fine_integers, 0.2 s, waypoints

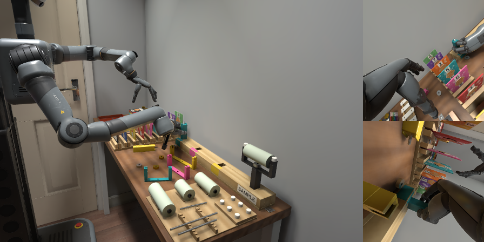R 688 -185 77, 91 17 -37, -17 99 2, 16, tips 17 31 123, 25 64 125, 6 63 124, -14 43 56. L 558 47 206, 0 0 -100, -99 12 0, 96, tips 17 13 122, 29 -106 123, 6 -107 125, -18 -107 121. Base. Camera 201 -1204 476, 41 87 -29, 91 -42 2
68829,-18478,7747,-1501,19512,1367,1607,1684,3107,12306,2504,6393,12480,560,6335,12430,-1360,4326,5607,55832,4652,20624,-20798,23538,-21,9600,1686,1264,12196,2906,-10598,12349,560,-10690,12459,-1799,-10702,12099,0,0,0

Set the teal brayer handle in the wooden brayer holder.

68781,-18491,7309,-1503,19523,1361,127,2082,5748,11257,2410,4993,11955,560,5202,11990,-1344,4282,5644,55813,4666,20633,-20799,23537,-21,9600,1684,1264,12196,2906,-10598,12349,560,-10690,12459,-1799,-10703,12099,1,0,-1
